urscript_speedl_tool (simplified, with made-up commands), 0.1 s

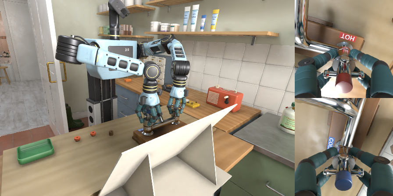R 19 335 641, 0 100 0, 80 0 -59, 22, tips 19 -20 130, 19 19 130, -19 19 130, -19 -20 130. L 161 336 753, 0 100 0, 59 0 81, 22, tips 19 19 130, 19 -20 131, -19 -19 131, -19 19 131. Base. Camera 446, 2 34 94, 100 -5 0

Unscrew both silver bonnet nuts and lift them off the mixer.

right: speedl(in_tool([0.000, -0.003, -0.005, 0.00, 0.00, 2.05]), a=5)
right: rq_move(194)
right: set_thumb([0.000, 0.000, 0.000])
right: set_index([0.000, 0.000, 0.000])
right: set_middle([0.000, 0.000, 0.000])
right: set_ring([0.000, 0.000, 0.000])
left: speedl(in_tool([0.010, -0.002, 0.005, -0.01, -0.01, 2.10]), a=5)
left: rq_move(190)
left: set_thumb([0.002, 0.014, 0.000])
left: set_index([0.000, -0.012, 0.003])
left: set_middle([0.000, -0.021, 0.003])
left: set_ring([0.000, 0.016, 0.002])
set_base([0.000, 0.000, 0.00])
